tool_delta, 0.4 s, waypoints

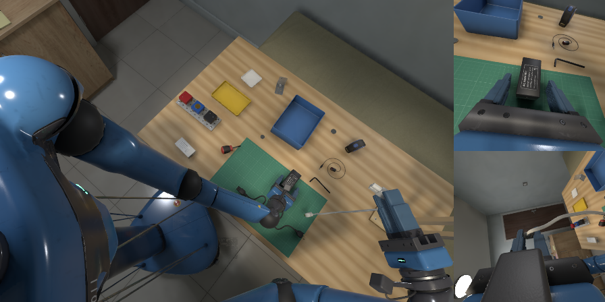R 332 448 44, -17 13 98, 4 99 -12, 21. L 303 981 152, 53 58 62, 76 0 -65, 72. Base. Camera 1014, 4 96 29, 100 -4 0

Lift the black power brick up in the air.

R500500500500500500491 L500499500500500500461 B500500500
